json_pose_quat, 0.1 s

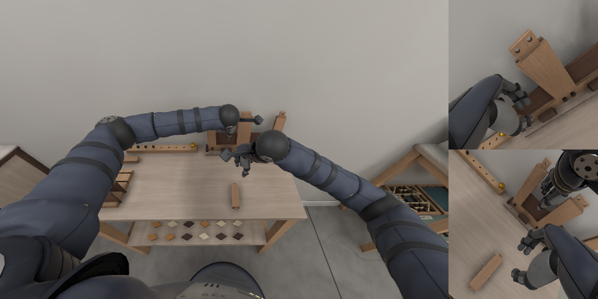R 453 21 173, -8 0 -100, 89 44 -7, 34, tips 15 23 124, 23 72 125, 6 71 126, -10 40 66, -21 39 60. L 634 103 164, 9 6 -99, -98 -19 -10, 16, tips 15 -32 124, 24 -63 125, 6 -63 126, -10 -40 66, -21 -39 59. Base. Head 12 47. Camera 128 16 617, 67 14 -73, 21 -98 0
{"right": {"position": [0.453, 0.021, 0.173], "rotation": [0.037, -0.529, -0.848, 0.020], "gripper": 0.034, "thumb": [0.015, 0.023, 0.124], "index": [0.023, 0.072, 0.125], "middle": [0.006, 0.071, 0.126], "ring": [-0.010, 0.040, 0.066], "little": [-0.021, 0.039, 0.060]}, "left": {"position": [0.634, 0.103, 0.164], "rotation": [0.052, -0.772, 0.634, -0.015], "gripper": 0.016, "thumb": [0.015, -0.032, 0.124], "index": [0.024, -0.063, 0.125], "middle": [0.006, -0.063, 0.126], "ring": [-0.010, -0.040, 0.066], "little": [-0.021, -0.039, 0.059]}, "base": [0.000, 0.000, 0.000], "head": [0.209, 0.821]}

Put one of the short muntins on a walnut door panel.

{"right": {"position": [0.477, 0.004, 0.175], "rotation": [0.083, -0.623, -0.777, 0.046], "thumb": [0.015, 0.023, 0.125]}, "left": {"position": [0.606, 0.094, 0.158], "rotation": [0.041, -0.723, 0.690, -0.010], "ring": [-0.010, -0.040, 0.065]}, "head": [0.211, 0.820]}
